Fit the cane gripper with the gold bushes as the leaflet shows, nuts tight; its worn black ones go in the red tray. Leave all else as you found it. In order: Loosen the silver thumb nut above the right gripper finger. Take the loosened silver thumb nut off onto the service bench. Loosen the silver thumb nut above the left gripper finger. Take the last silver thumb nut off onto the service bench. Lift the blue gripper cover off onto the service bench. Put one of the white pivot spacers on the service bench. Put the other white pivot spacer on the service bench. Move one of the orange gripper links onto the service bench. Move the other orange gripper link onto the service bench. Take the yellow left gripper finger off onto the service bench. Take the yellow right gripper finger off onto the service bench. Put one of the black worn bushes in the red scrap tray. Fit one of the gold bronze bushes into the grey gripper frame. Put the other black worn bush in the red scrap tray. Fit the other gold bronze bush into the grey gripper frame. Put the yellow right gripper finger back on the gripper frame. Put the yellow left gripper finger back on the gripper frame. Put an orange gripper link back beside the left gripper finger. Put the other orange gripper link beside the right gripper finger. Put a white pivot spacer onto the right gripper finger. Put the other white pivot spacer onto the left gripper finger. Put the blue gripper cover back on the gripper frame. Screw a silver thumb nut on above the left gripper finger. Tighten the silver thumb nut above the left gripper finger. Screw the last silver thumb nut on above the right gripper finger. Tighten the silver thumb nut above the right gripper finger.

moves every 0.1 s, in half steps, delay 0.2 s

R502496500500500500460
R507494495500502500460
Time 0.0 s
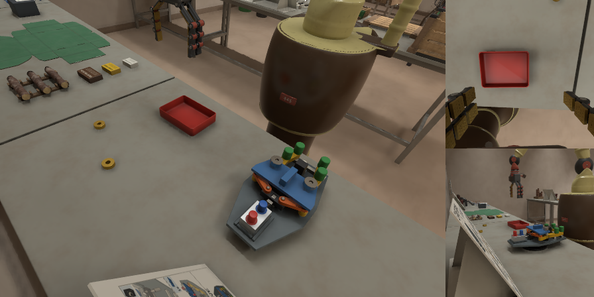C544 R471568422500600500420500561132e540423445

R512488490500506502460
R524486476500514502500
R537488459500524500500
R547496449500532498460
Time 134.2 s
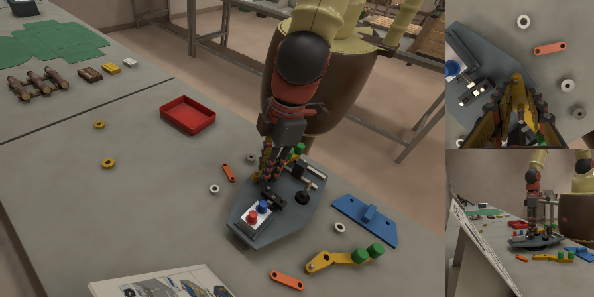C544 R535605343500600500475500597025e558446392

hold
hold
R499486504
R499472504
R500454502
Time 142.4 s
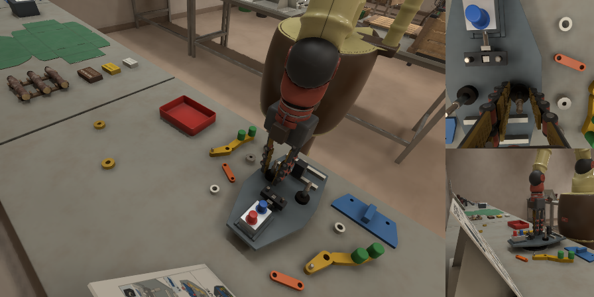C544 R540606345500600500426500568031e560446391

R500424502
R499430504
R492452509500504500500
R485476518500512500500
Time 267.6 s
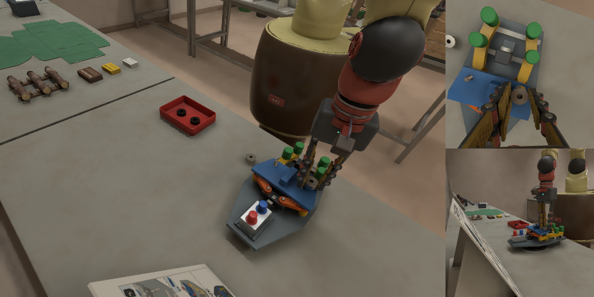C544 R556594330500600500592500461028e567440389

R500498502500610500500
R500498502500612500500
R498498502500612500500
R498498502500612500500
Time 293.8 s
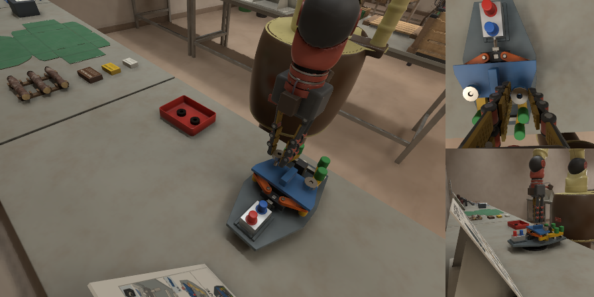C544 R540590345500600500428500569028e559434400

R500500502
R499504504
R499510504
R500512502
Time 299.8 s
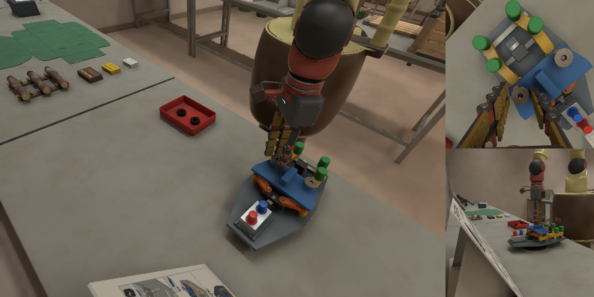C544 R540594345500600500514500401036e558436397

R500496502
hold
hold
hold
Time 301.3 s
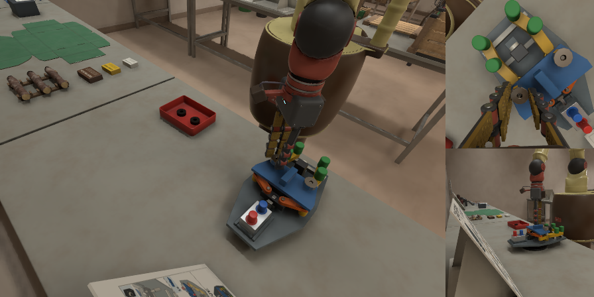C544 R540594345500600500514500401028e558436398

R501496504500610500500
R501496504500610500500
R501496504500612498500
R501496504500612498500
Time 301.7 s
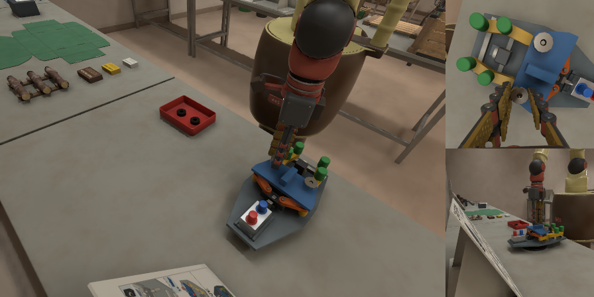C544 R540594345500600500461500408028e558436398

R501498504500612500500
R501498504500612500500
R501498504500612498500
R501498504500612498500
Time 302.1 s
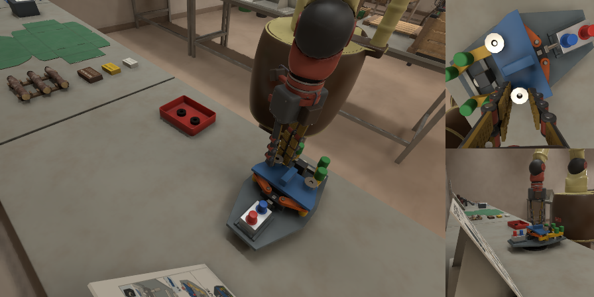C544 R540594345500600500406500467028e558436397

R501498504500612500500
R501498504500612500500
R501498504500612498500
R501498504500612498500
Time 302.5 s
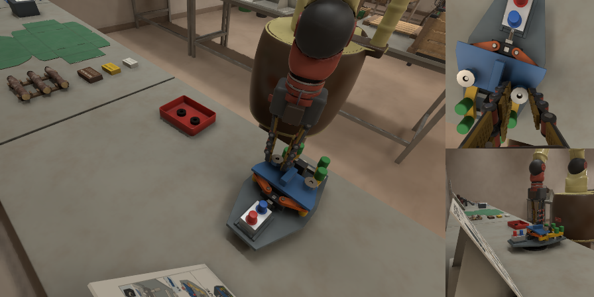C544 R540594345500600500412500547028e558436397

R501498504500610500500
R501498504500610500500
R501498504500612500500
R501498504500612500500
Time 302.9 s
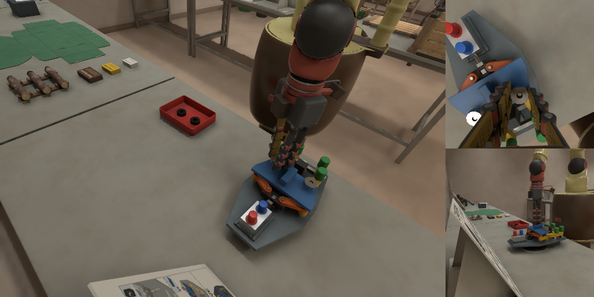C544 R540594345500600500475500597028e558436397

R499498504500612500500
R499498504500612500500
R499498504500612500500
R499498504500612500500
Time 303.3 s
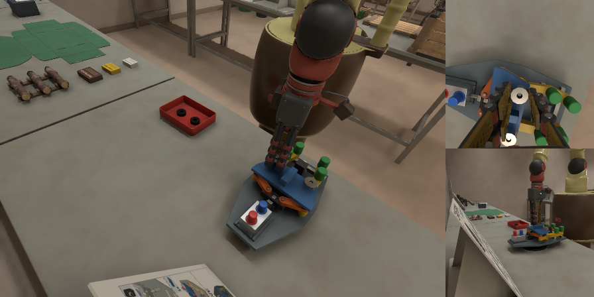C544 R540594345500600500555500584028e558436397

R501498504500610500500
R501498504500602500514
R501498504500564500507
R501498506500524500500
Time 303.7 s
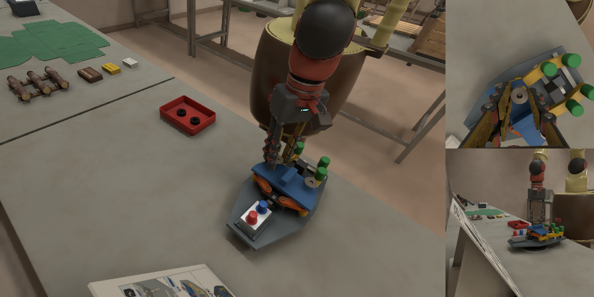C544 R540594345500600500599500515028e558436397

hold
R498496502498492500500
R498496500498454500500
R500496502500412500500
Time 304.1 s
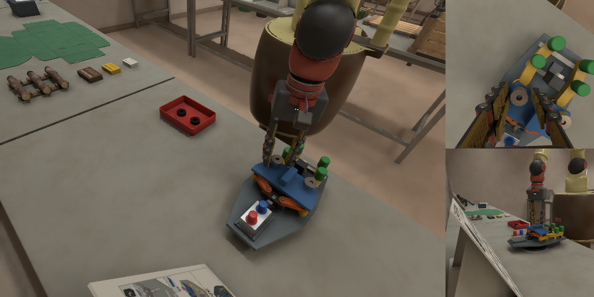C544 R540595345500600500599500486042e558436397

R499496504500392500500
R497496504500390500500
R497496504500390500500
R500496502500390500500
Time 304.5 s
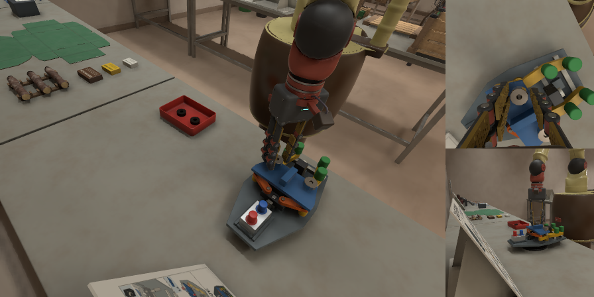C544 R540594345500600500592500540035e558436397

R500496502498390500500
R500498502498390500500
R499498504500388500500
R500496502500388500500
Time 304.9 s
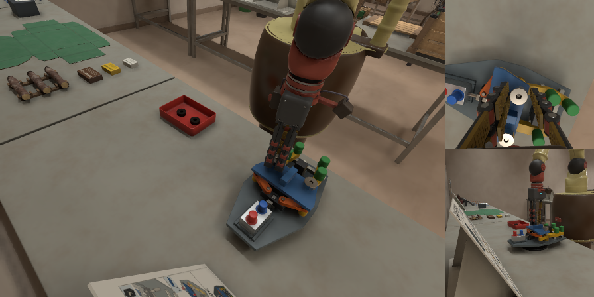C544 R540594345500600500533500594035e558436397

R500496502500390500500
R500496502500390500500
R499496504500390500500
R500496502498390500500
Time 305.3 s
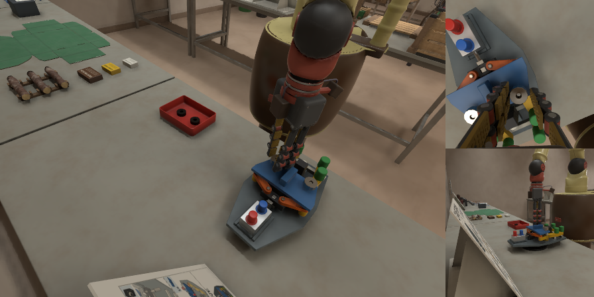C544 R540594345500600500452500588035e558436397

R500498502498390500500
R499498504500390502500
R499496504500390502500
R502496502500390500500
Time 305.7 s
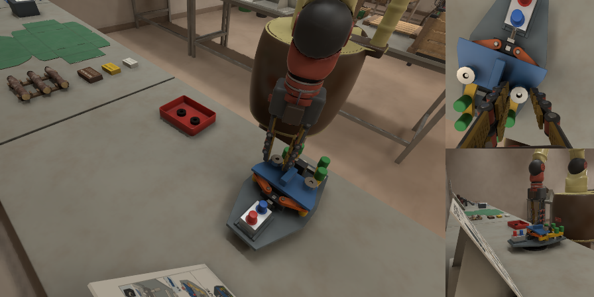C544 R540594345501600500403501524035e558436397

R500496502500390500500
R500498502500390500500
R500496502498390500500
R502496502498390500500
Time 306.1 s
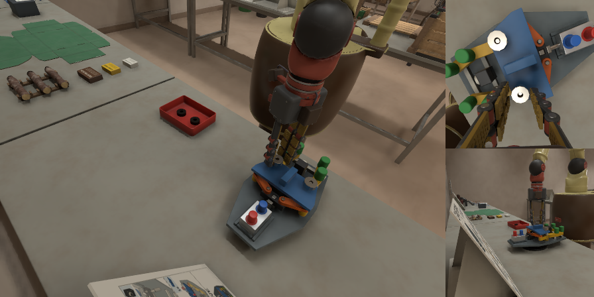C544 R540594345500600500417500444035e558436397

R502496502500388500500
R502498502500396500500
R500498500500436500500
R500498502500478500500
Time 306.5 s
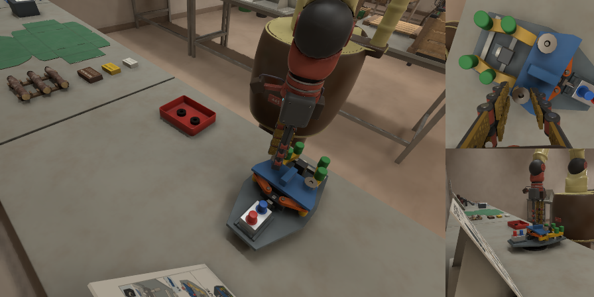C544 R540594345500600500485500401035e558436397

hold
R499496504498500500482
hold
hold
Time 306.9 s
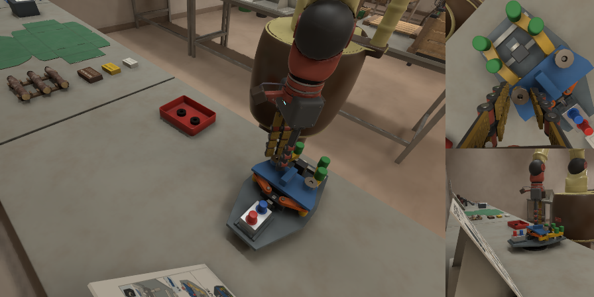C544 R540594345500600501514500401035e558437397

hold
hold
hold
hold
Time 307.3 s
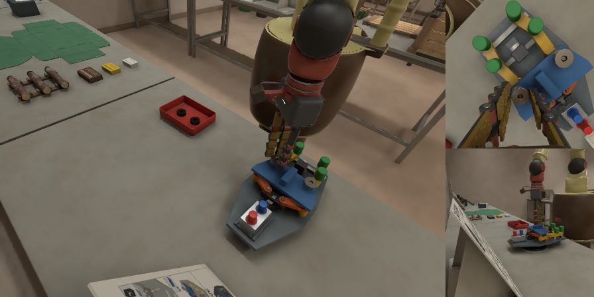C544 R540594345500600500514499401029e558436397

hold
hold
hold
R501496504502546500500
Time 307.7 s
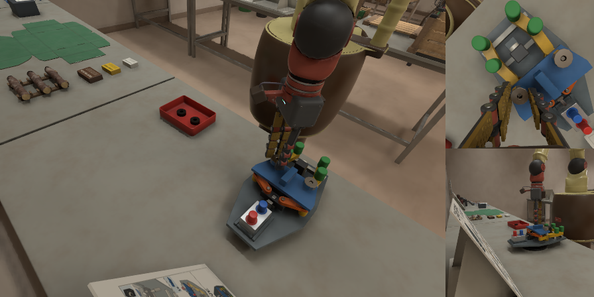C544 R540594345500600500514499401028e558436398

R501496504502592500500
R501496506500610500500
R501496506500612500500
R501496506500612498500
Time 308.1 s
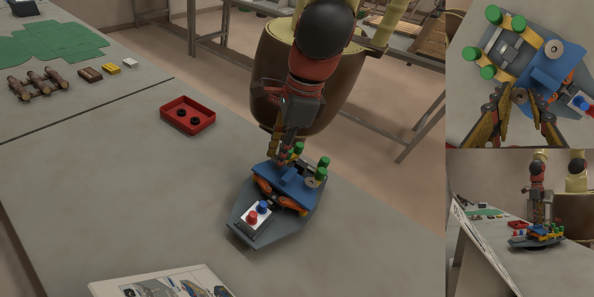C544 R540594345500600500481500402028e558436397

R501496506500612498500
R501496506502612498500
R501496506502612498500
R501496506500612498500
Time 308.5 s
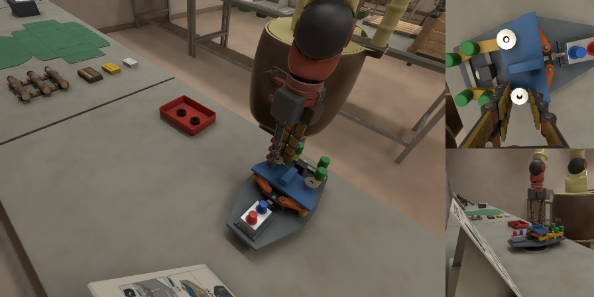C544 R540594345500600499415500448028e558436398

R501498506500612498500
R501498506500612498500
R501498504500612498500
R501498504500612498500
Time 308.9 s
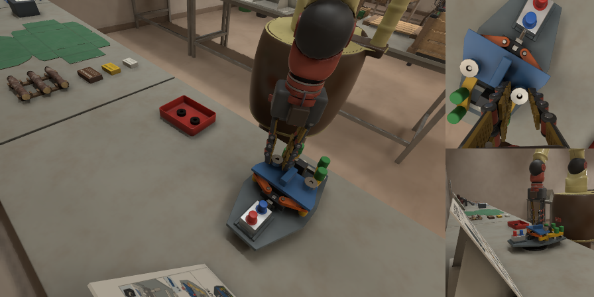C544 R540594345500600499404500528028e558436397

R501498504500612498500
R501498504500612498500
R501498504500612498500
R501498504498612498500
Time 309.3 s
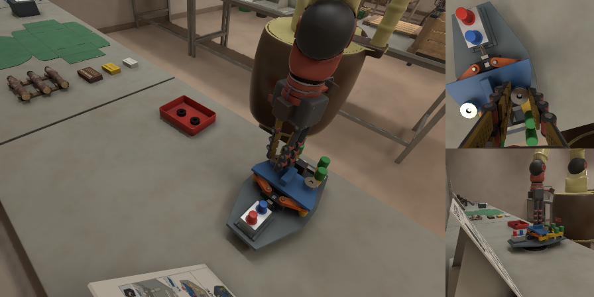C544 R540594345499600500456500590028e558436397

R501498504498612498500
R501498504500612500500
R501498504500612500500
R501498504500610500500
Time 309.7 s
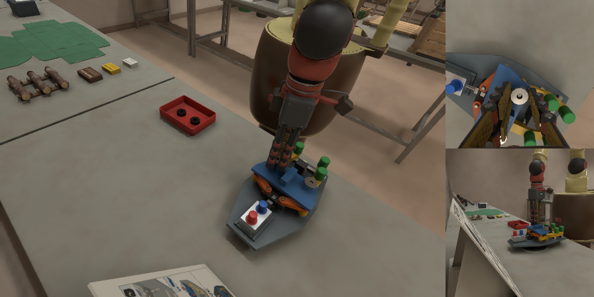C544 R540595345500600500537500593028e558436397

R501498504500610500500
R501498504500610500500
R501498504500604500515
R501498504500564500507
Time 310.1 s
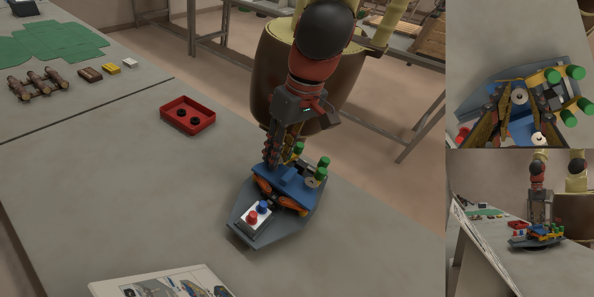C544 R540595345500600500594500535028e558436397

R499498504500522500500
R499496504500504500500
R500496502
hold
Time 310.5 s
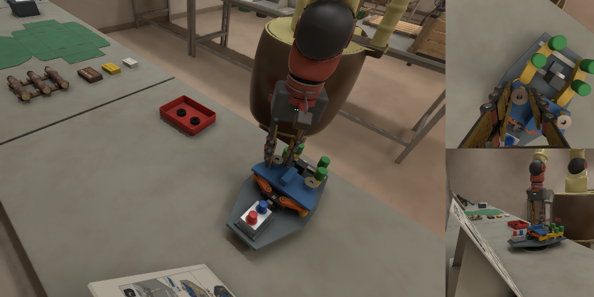C544 R540595345500600500599500487032e558436397

R500498502500492500500
R500496502500454500500
R500496502500412500500
R499496504500392500500
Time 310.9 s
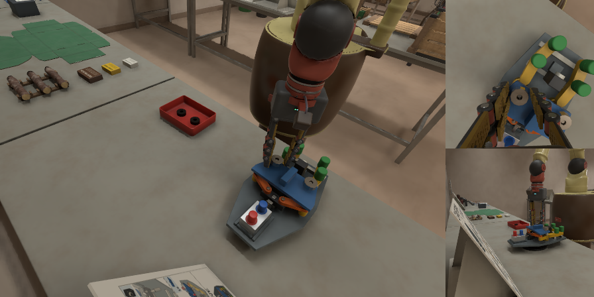C544 R540595345500600500599500488035e558436397

R497496504498390500500
R497496504498390500500
R499496504500390500500
R502498502500390500500
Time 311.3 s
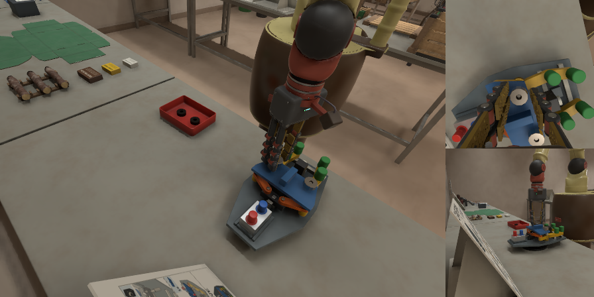C544 R540595345500600500582500558035e558436397

R500498502500390500500
R500496502500388500500
R500496502500388500500
R500496502500390500500
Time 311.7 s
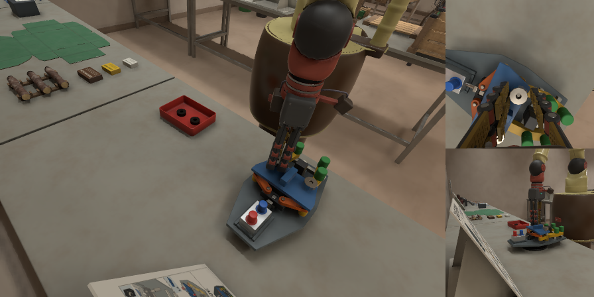C544 R540595345500600500513500599035e558436397

R499498504500390500500
R499496504500390500500
R500496502498390500500
R500496502498390500500
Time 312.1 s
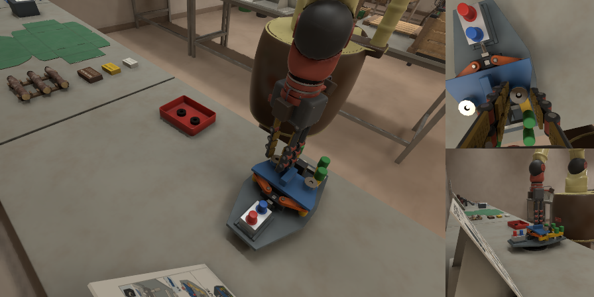C544 R540595345500600500435500576035e558436397

R499498504500390500500
R500498502500390502500
R500496502500390500500
R500496502500390500500
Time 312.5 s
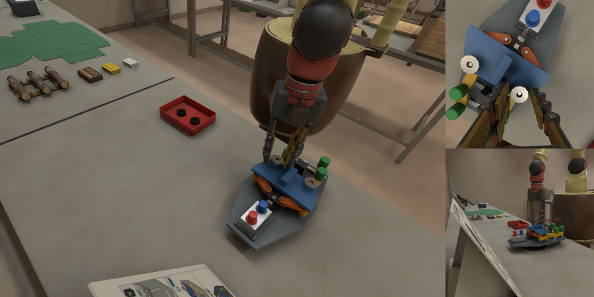C544 R540595345501600500400501503035e558436397

R500496502498390500500
R500498502498388500500
R500496502500388500500
R502496502500390502500
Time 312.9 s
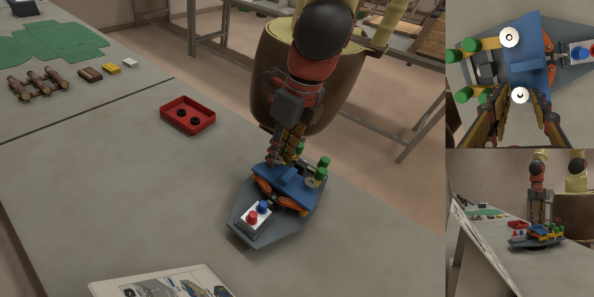C544 R540595345500600500430500429035e558436397

R502496502498398500500
R502498502500436500500
R500496502500478500500
hold
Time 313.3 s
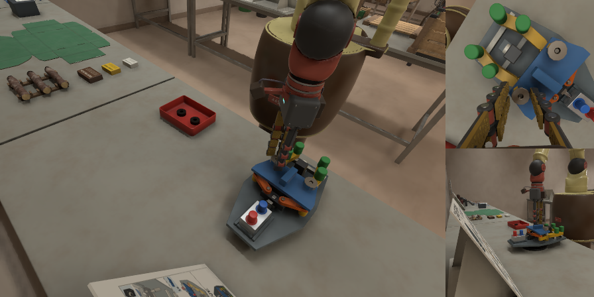C544 R540595345500600500504500400035e558436397

R499496504500500500482
hold
R500498502
hold
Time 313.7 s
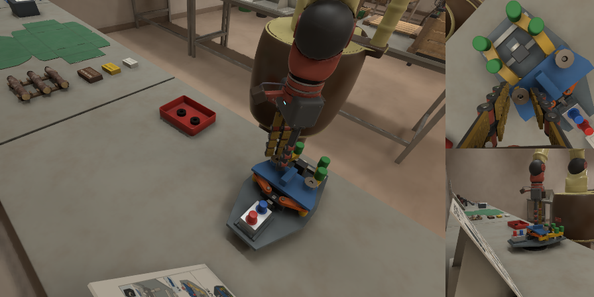C544 R540595345500600500514500401035e558436397

hold
hold
hold
hold
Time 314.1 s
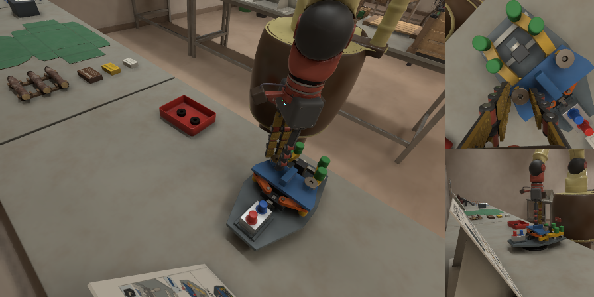C544 R540595345500600500514500401029e558437397

hold
hold
hold
hold
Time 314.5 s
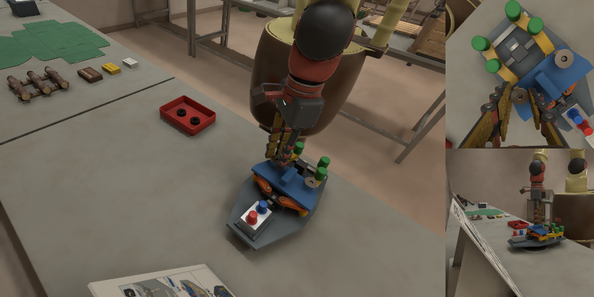C544 R540595345500600500514500401028e558437397

R499496506500546500500
R499496506500592500500
R499496506500610500500
R499496506500612500500
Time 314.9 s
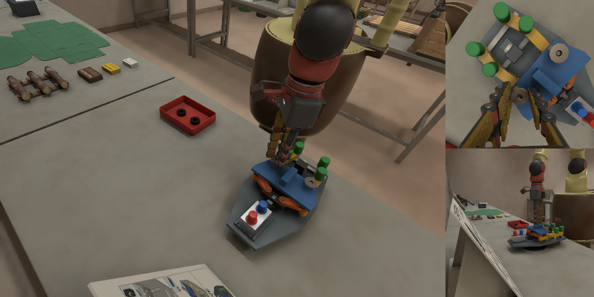C544 R540595345500600500491500400028e558437397

R501496506500612500500
R501496506500612500500
R501496506500612500500
R501496506500612500500
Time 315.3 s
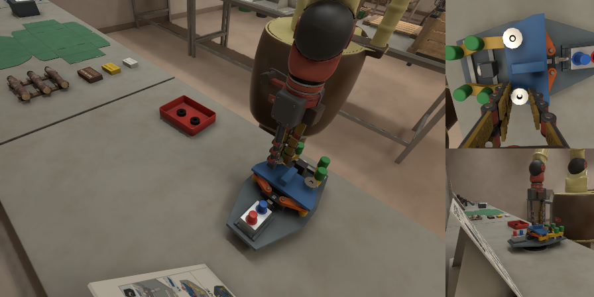C544 R540595345500600500421500439028e558436397

R501496506500612500500
R501496506500612500500
R501496506500612498500
R501496506500612498500
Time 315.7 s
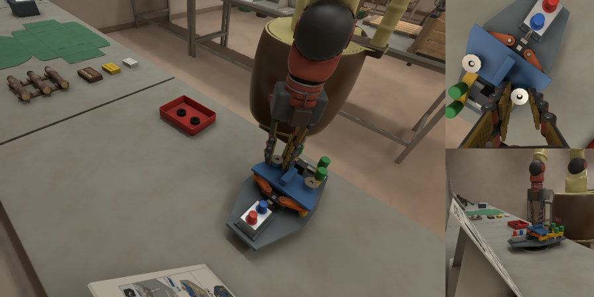C544 R540595345500600500402500518028e558436397

R503496507500612498500
R503496507500612498500
R503496507500612498500
R503494505500612498500
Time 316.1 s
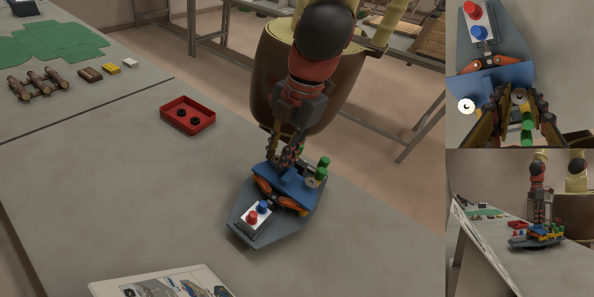C544 R540595345500600500447500585028e558436397

R503494505500612498500
R503494505500612498500
R501494504500612498500
R501494504500612500500
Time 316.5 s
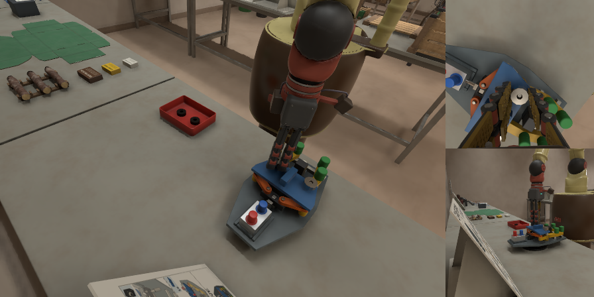C544 R540595345500600500527500596028e558436397

R501494504500612500500
R501494504500612500500
R501494504500612500500
R501494504498604500515
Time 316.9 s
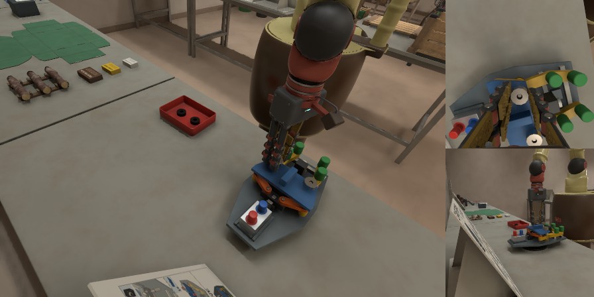C544 R540595345500600500589500545028e558436397

R501494504498566500508
R501494504500524500500
hold
hold
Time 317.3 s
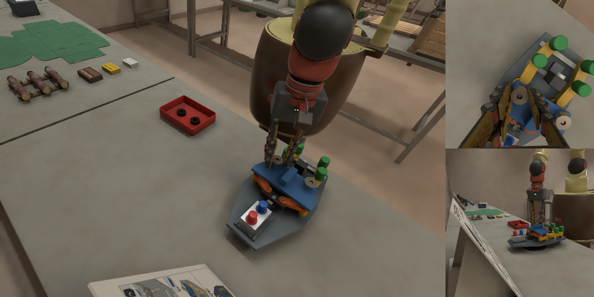C544 R540595345500600500599500487028e558436397

hold
hold
hold
R500496502
hold
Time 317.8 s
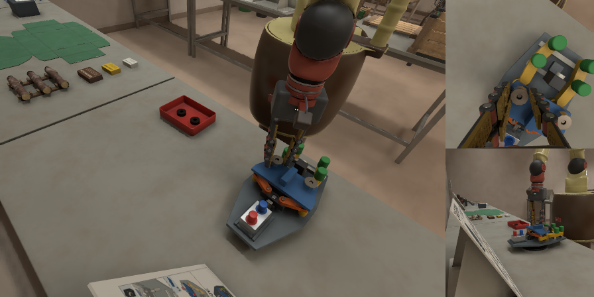C544 R540595345500600500599500487031e558436397

R498498502500494500500
R500496502500454500500
R499496504500412500500
R499496504500394500500
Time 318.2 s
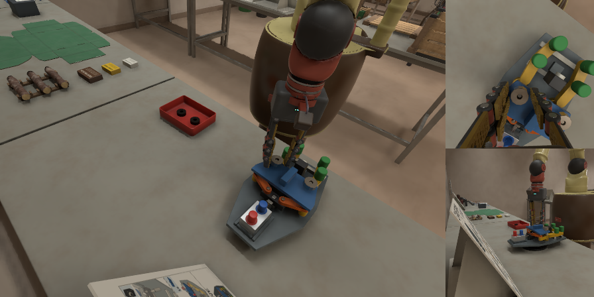C544 R540595345500600500600500493036e558436397

R499496504500390500500
R499496504500390500500
R499498504500390500500
R500498502500390500500
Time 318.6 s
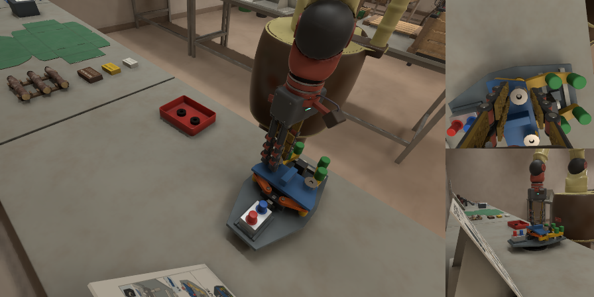C544 R540595345500600500575500566036e558436397

R500496502500388500500
R500496502500388500500
R499496504500390500500
R499498504500390498500
